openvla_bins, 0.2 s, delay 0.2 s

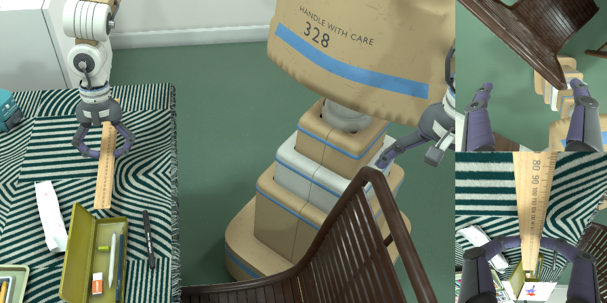R -266 13 1017, 2 84 54, 100 -5 6, 27, tips 0 -23 130, 0 21 130. L 296 49 675, 1 68 73, -77 -46 44, 126, tips 0 75 146, 0 -74 147. Camera 815, 0 -68 -73

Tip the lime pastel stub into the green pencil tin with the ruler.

128 128 130 128 128 128 26 128 126 130 128 132 131 128 128 128 128 128 128 255 128 128 128 128 128 128
